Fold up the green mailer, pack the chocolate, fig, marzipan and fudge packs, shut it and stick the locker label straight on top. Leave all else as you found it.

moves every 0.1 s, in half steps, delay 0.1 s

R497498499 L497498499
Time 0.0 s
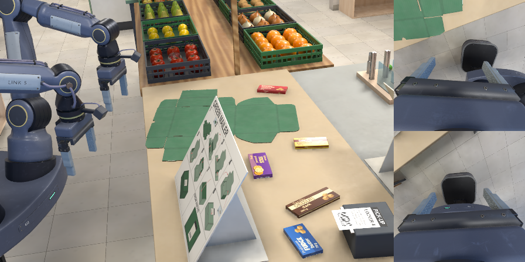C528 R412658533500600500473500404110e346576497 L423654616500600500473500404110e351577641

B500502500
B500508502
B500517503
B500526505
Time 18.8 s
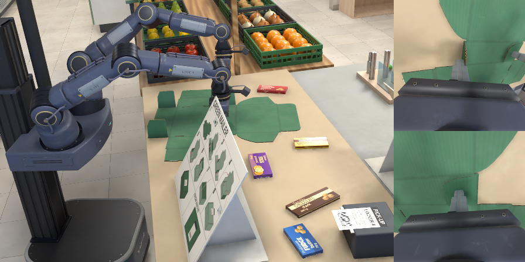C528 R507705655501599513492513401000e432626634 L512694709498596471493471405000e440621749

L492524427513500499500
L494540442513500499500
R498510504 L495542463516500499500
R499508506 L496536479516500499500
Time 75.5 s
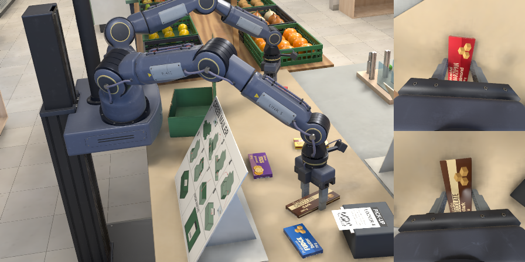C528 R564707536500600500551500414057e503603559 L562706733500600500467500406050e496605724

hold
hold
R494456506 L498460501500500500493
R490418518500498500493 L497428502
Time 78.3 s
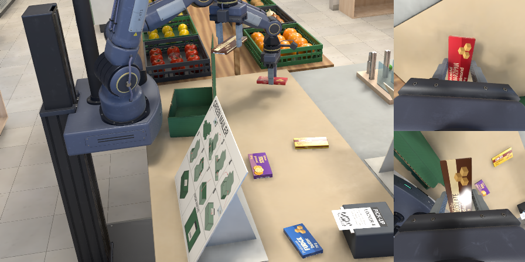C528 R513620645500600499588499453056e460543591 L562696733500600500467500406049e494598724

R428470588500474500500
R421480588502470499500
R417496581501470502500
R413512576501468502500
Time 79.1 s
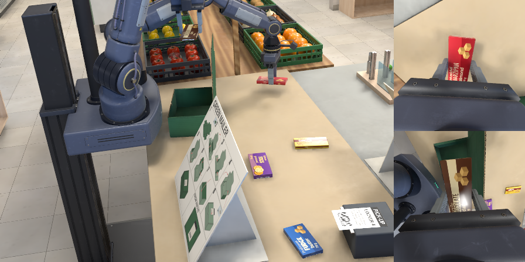C528 R481624678501600500600499493056e460543607 L562696733500600500467500406049e494598724

R488614507e522516545
R496618500
R498616497
R500620496
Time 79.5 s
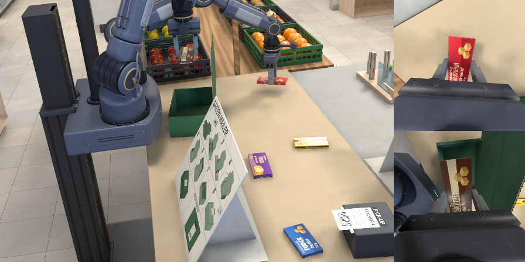C528 R479648680500600500600500496056e466547617 L562697733500600500467500406049e494598724

R501616497
R499618498
R499618498
R498620497
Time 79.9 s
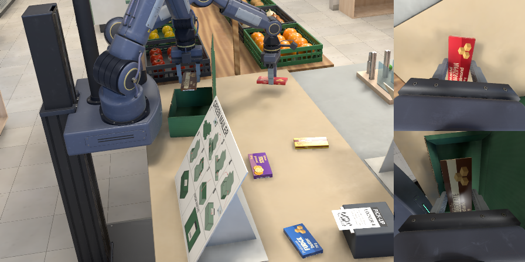C528 R479674680500600500600500496056e473557632 L562697733500600500467500406049e494598724

R500618496
R501614497
R499590498
R499564498502500499515
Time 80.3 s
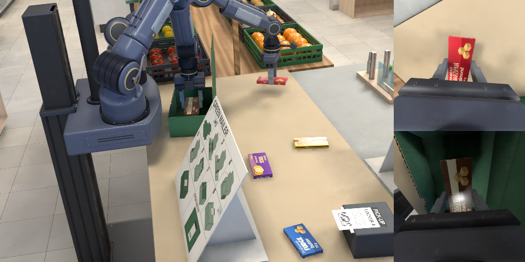C528 R479699679500600500600500496056e477571647 L562697734500600500467500406049e494598724

R499536498
R499514498
R499502498
hold
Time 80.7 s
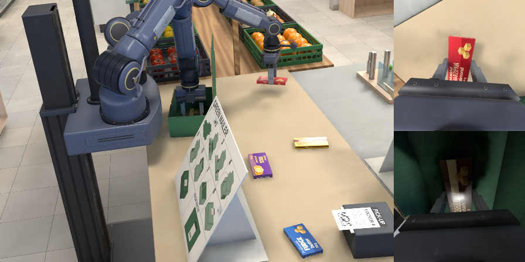C528 R479706680500600500600500496065e477574650 L562696733500600500467500406049e494598724

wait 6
R498500497 L498496497
hold
hold
hold
R498458497
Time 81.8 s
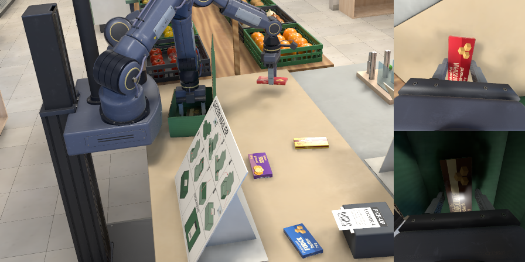C528 R479706679500600500600500496071e477574650 L562696733500600500467500406049e494598724

R498416497
R498394497 L498496497
R498394489500506500510
R496404464500522500500
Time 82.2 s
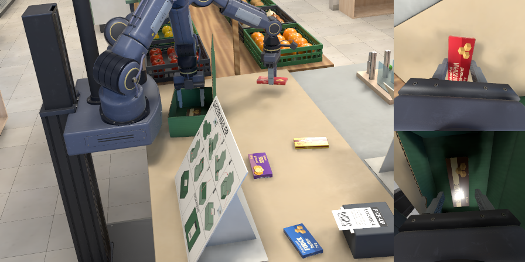C528 R479686678500600501600500495071e474561637 L562696733500600500467500406049e494598724

R492416439498540501500
R490424421498552501500
R490428417500556500500
R489430415500556500500
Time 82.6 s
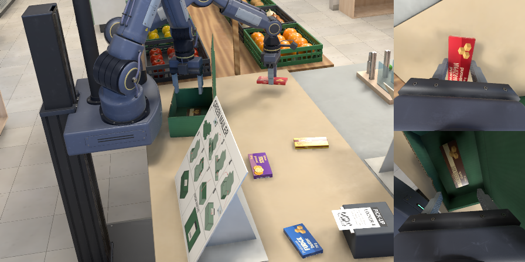C528 R477670664500600501592500462081e465547619 L562696733500600500467500406049e494598724

R489428415498556501500
R491430415498556501500
R495430413500558500500
R501430412500562500500
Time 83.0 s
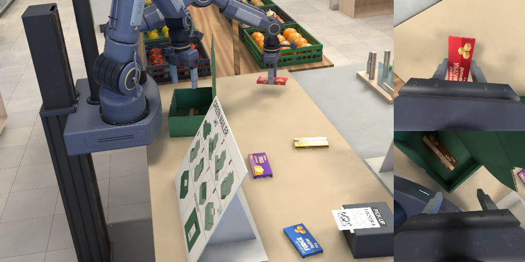C528 R476655646500600501569500428081e452540596 L562696733500600500467500406049e494598724

R506432413498564501500
R515438415498566501500
R522444415498568501500
R528450421498568501500
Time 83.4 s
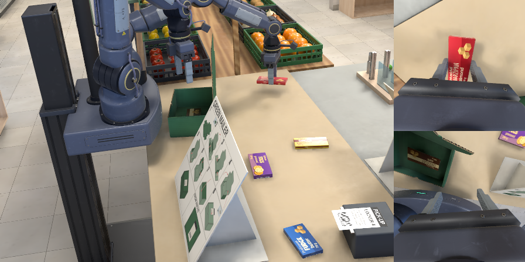C528 R479642628500600501528501404081e439540575 L562696733500600500467500406049e494598724

R534454424497568499500
R542462428497568499500
R549466431499568498500
R555472437499568498500
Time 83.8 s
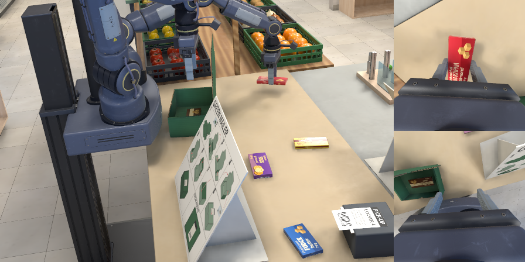C528 R487633613500600501479501402081e432543567 L562696733500600500467500406049e494598724

R559478439498568501500
R566488444498566501500
R572494449499566498500
R580500454499568498500
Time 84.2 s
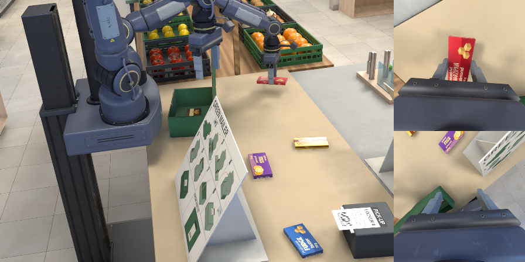C528 R502630601500600500434500425081e436541571 L562696733500600500467500406049e494598724

R584504456499566498500
R588506459499566498500
R588510459499564498500
R584528461500562500500
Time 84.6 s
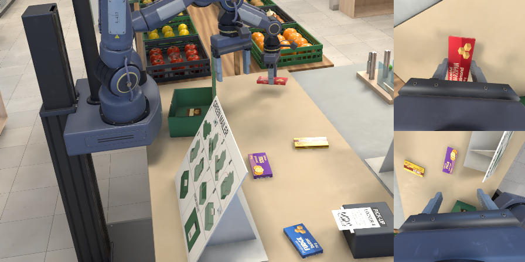C528 R521632592500600500406500466081e450541580 L562696733500600500467500406049e494598724

R576548466500556500500
R552574477499538498500e579522542
R522594491501518497500
R503606498
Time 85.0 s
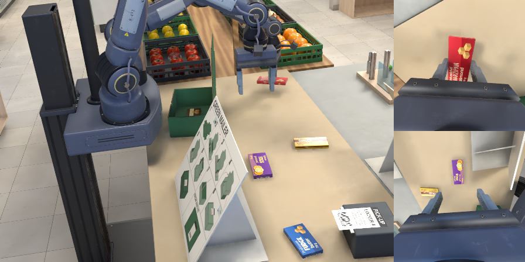C528 R532647587499600500400499494081e466545588 L562696733500600500467500406049e494598724

R499610498
R498610501499498498500
R497608502
R497604502
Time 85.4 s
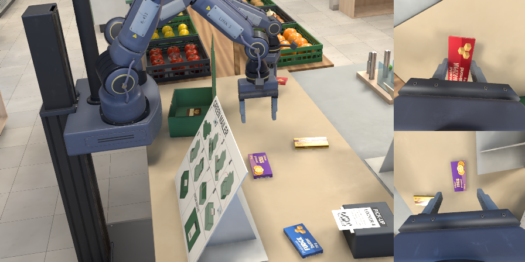C528 R533670587500600500400500494081e480553591 L562696733500600500467500406049e494598724

R496598500
R497562499
R497522499
hold
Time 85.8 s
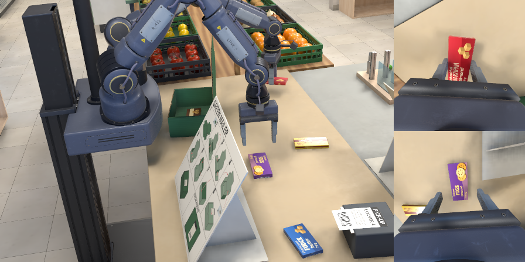C528 R533684587500600500400500494081e488560592 L562696733500600500467500406049e494598724

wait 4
R498498501
hold
hold
hold
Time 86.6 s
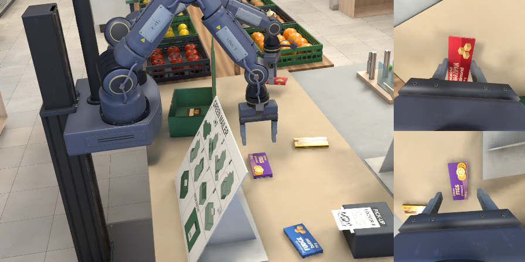C528 R533684587500600500400500494081e488560592 L562696733500600500467500406049e494598724

R498536501
R499570503
R499584503500502500500
R498574501
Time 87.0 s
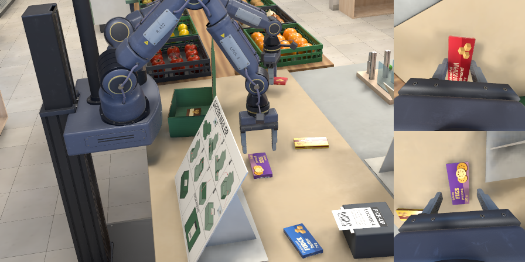C528 R533696588500600500400500495081e496568593 L562696733500600500467500406049e494598724

R497556499
R497538499
R498522501
R498512501500500500493
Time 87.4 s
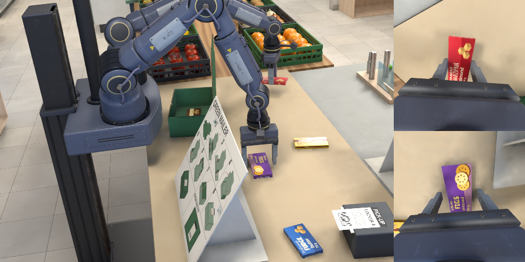C528 R533705588500600500400500495081e501575592 L562696733500600500467500406049e494598724

R500506500
hold
R497500499
hold
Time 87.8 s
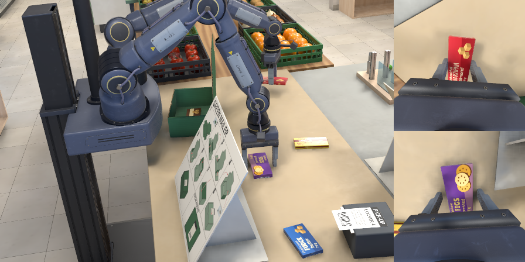C528 R533707588500600500400500495074e501576592 L562696733500600500467500406049e494598724

R497498499500500500493
hold
R499498498500500500493
hold
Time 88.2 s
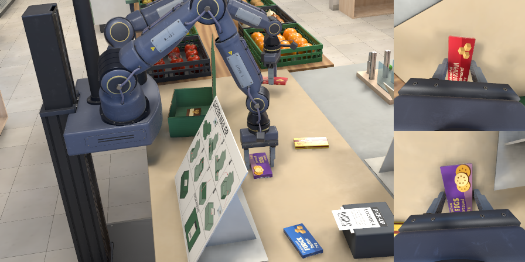C528 R533706588500600500400500495060e501576592 L562696733500600500467500406049e494598724

R498498501502500499493
R498498501
hold
R497494499
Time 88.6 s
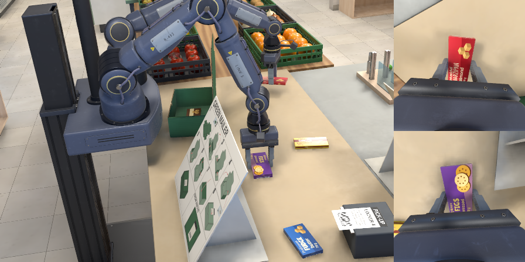C528 R533706588500600500400500495058e501576592 L562696733500600500467500406049e494598724

R497462499500500500493
R499430498
R498442501
hold
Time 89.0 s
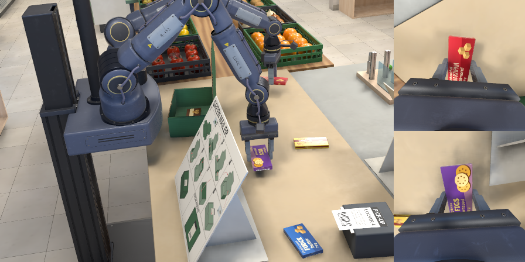C528 R533696588500600501400500495058e496568592 L562696733500600500467500406049e494598724

hold
hold
B500499501
B497496509
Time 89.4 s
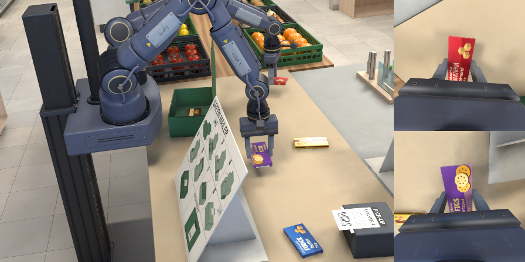C528 R533697588500600500400500495058e496568592 L562696733500600500467500406049e494598724

B492489524
B487481540
B483474555
B481470563
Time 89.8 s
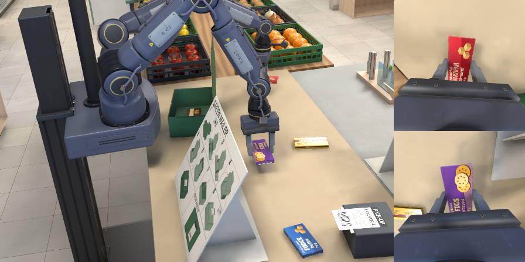C528 R534696594500600500401500484058e497568594 L548696741500600500477500403049e481598725

B480468568
B480468568
B481471563
B483475555
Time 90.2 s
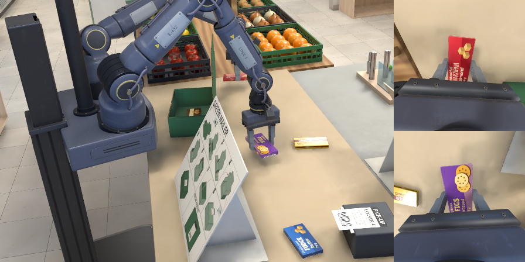C528 R536697605500600500406500465058e500568598 L520696752500600500497500400049e458598723

B487481540
B493489523
R500498500
hold
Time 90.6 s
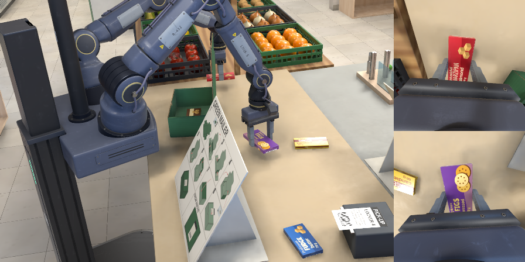C528 R536697609500600500409500458058e500569600 L509696755500600500505500400049e449598721

hold
hold
hold
hold
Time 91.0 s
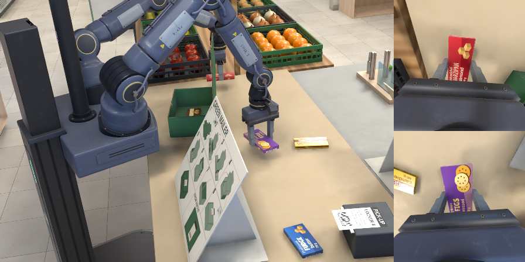C528 R536696609500600500409500458058e500568600 L509696755500600500504500400049e449598721

hold
R470462505500472500500 L460484482500518500500
R440426510500444500500 L423472464500536500500
R423408513502434499500 L403460455499542498500
R422410512500432500500 L403464452500544500500
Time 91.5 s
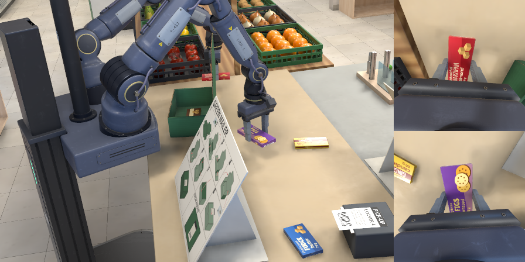C528 R529687611500600501423500436058e491557595 L499693750500600500488500401049e441584722

R428412513498432501500 L407466450500546500500
R429414512498434501500 L412468447499546503500
R428414513500432500500 L418470438499550503500
R427412516500430500500 L428472435498550501500
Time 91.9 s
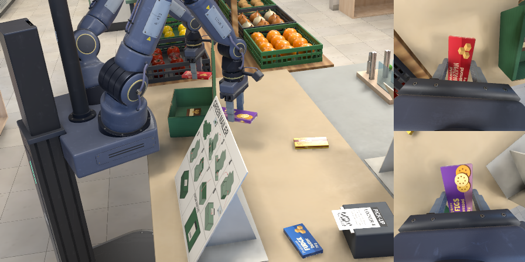C528 R513668613500600500463500407058e473545583 L480686740500600500455500410049e428568720

R434420518498432501500 L456482457500530500500
R437424524498432501500 L482492483500512500500
R443432526499432503500
R447436532501430502500
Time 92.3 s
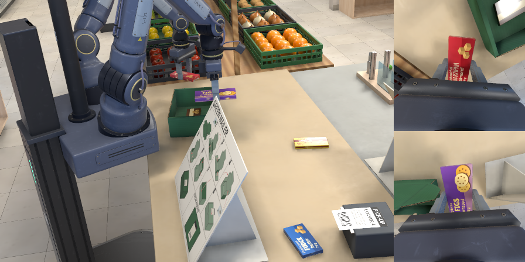C528 R499652618500600500512500401058e462541570 L472683732500600500439500421049e424564719

R449442535500428500500
R454448536500432500500
R457452541500430500500
R461458543500432500500
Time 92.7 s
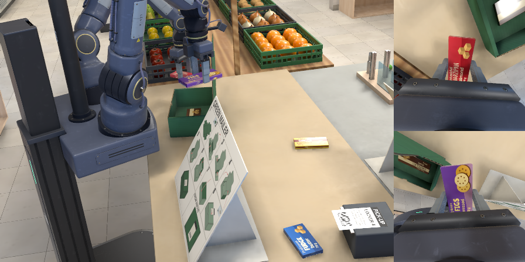C528 R489640625500600500560500420058e458540566 L472683732500600500439500421049e424564719

R463462547500430500500
R467468549499430503500
R472472560500430500500
R476478574500434500500
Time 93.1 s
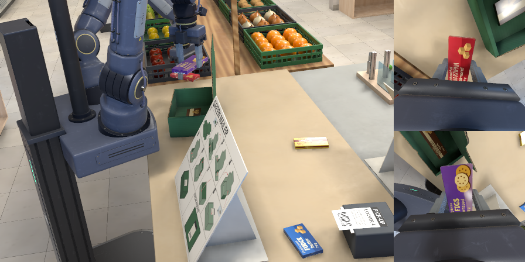C528 R482633635500600500592500460058e459540570 L472683732500600500439500421049e424564719

R481486593500446500500
R485496607500460500500
R491504610502480499500
R499512610503492501500
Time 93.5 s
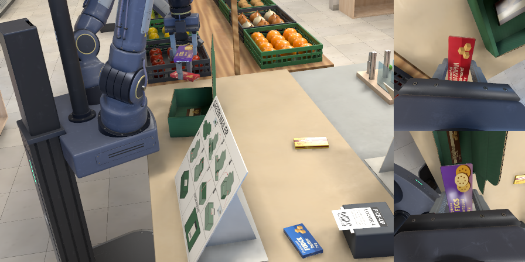C528 R479631656500600499600500495058e464542589 L472683732500600500439500421049e424564719

R500530602
R501550592
R503576560502502499500
R501598528
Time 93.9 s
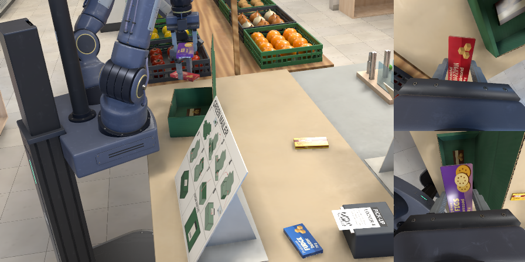C528 R479639677500600499600500497058e469548608 L472683732500600500439500421049e423564719

R502610506
R502610499
R500614496
R501610494
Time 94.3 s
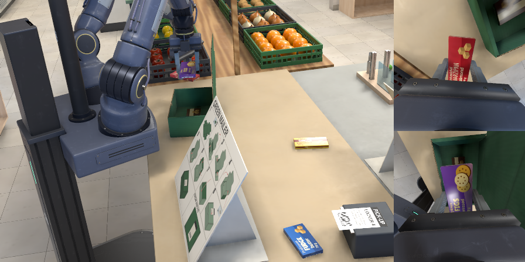C528 R479662680500600500600500497058e472556620 L472683732500600500439500421049e423564719

R501612494
R500612496
R500612496
R498606497
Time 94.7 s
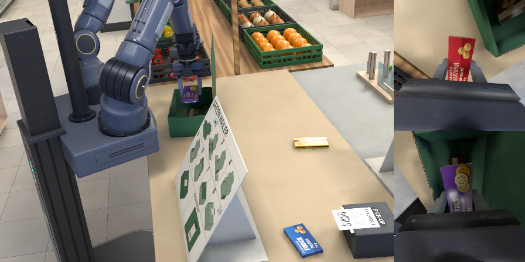C528 R479687679500600500600500496058e476568633 L472683732500600500439500421049e423564719

R501580497
R499554498502500499515
R499526498
R498510497
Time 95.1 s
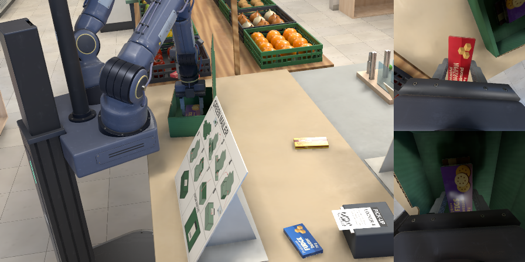C528 R479703679500600500600500496058e477576640 L472683732500600500439500421049e423564719

hold
hold
R501498497
hold
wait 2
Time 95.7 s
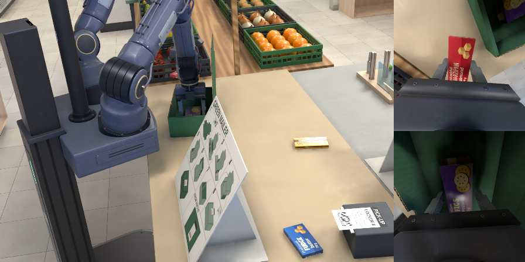C528 R479703679500600500600500496073e477576640 L472683732500600500439500421049e423564719

R499450498
R499402498
R499376498
R498378497
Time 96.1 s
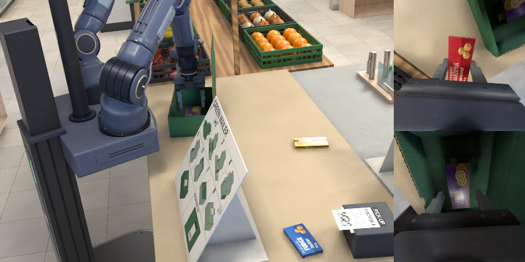C528 R479687679500600501600500496073e475566631 L472683732500600500439500421049e423564719

R499376498
R499374498 L501496494500502500500
R499374498 L502490477500510500500
R500374496498502501505 L505480452500524500500
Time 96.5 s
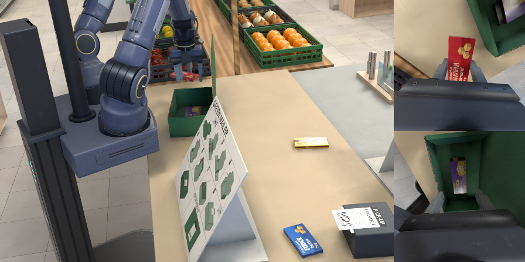C528 R479661679500600501600500496073e472553617 L472683731500600500437500422049e423563718

R499376487498504501500 L509470416500542500500
R498384471500510500500 L513464390500554500500
R497412440500522500500 L514466377500560500500
R498442411500532500500 L513472375500562500500
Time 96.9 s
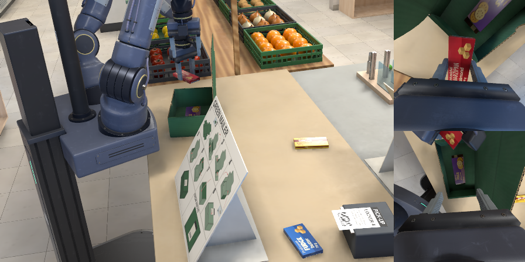C528 R479637673500600501599500488078e467545602 L475676710500600500414500450049e423558711

R499468390498540501500 L514482373500566500500
R500486377498546501500 L513496375500564500500
R500498372500548500500 L512530393500554500500
R498500373500548500500 L510562415500542500500
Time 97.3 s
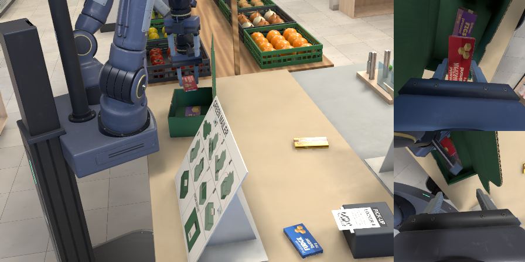C528 R479633648500600501591500458078e461540580 L478677685500600500400500493049e431558704

R500500372498548501500 L504592450500526500500
R501500374498548501500 L501604483499510498515
R504500372497550499500 L499586498
R508500371497550499500 L498552501
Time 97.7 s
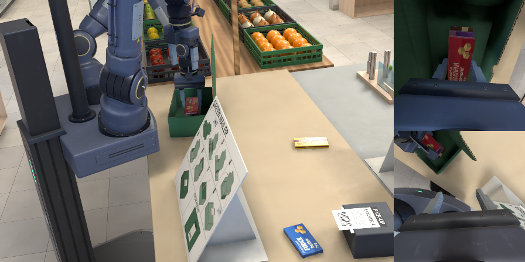C528 R479633622500600501570500429078e452542555 L479696679500600500400500505049e447570700

R515500374498550501500 L498522501
R522500377500550500500
R528500376499552498500
R530498379497550499500e439530449
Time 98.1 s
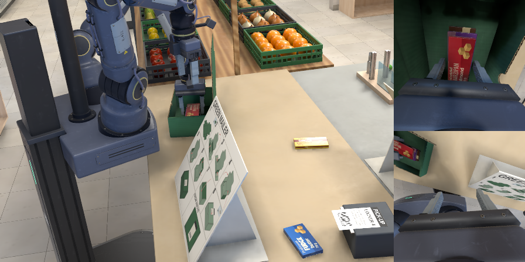C528 R484633596500600501539501408078e438549537 L479699679500600500400500504064e449571699

R535498380497552499500
R542498379497552499500
R547498380497552499500
R551498382497552499500
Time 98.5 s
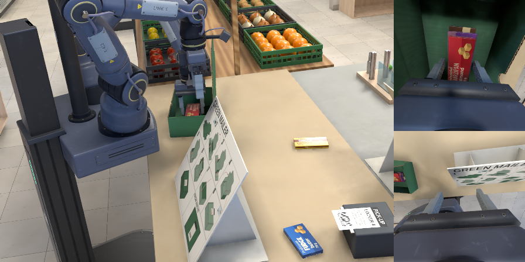C528 R493633571500600501503501400078e427552533 L479699679500600500400500504064e449571699

R556500386497552499500e506484525
R559500387497550499500
R562498389497550499500
R567498389497552499500
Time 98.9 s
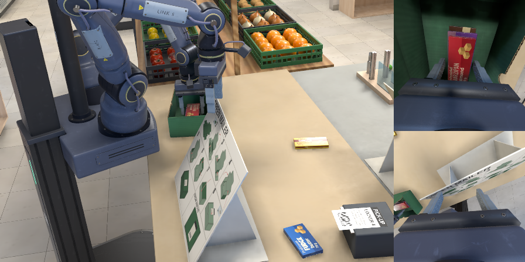C528 R505633547499600501466501406078e432547540 L479699679500600500400500504064e448571699

R573498395497550499500
R579498398497548499500
R583496400496548498500
R584494404496548498500
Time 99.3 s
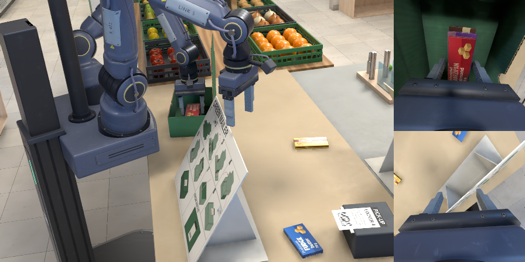C528 R521633527499600501435500424078e458542559 L479699679500600500400500504064e448571699

R584496404496548498500
R585500403498546497500
R583508407499546498500
R580520409499544498500
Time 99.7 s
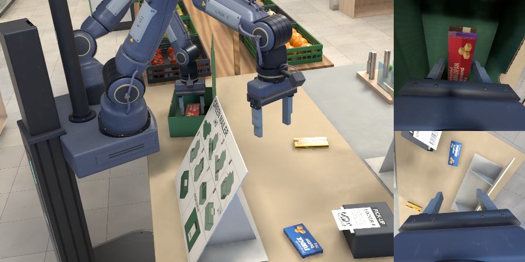C528 R538633507500600501413500450078e488556563 L479699679500600500400500504064e448571699

R567546427499536498500
R548572446499528498500
R527600468497516499500
R513616487497508499500
